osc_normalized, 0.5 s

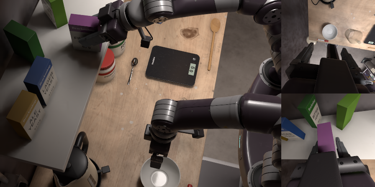R 647 -2 610, 79 9 -61, 12 -99 0, 50. L 395 190 409, 0 0 -100, 0 -100 0, 94. Camera 397 540 1397, 8 -45 -89, -97 -24 3

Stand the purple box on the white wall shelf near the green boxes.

[-0.060, -0.005, 0.010, 0.000, 0.000, 0.000, -0.05, 0.002, 0.000, -0.001, 0.000, 0.000, 0.000, -1.00]
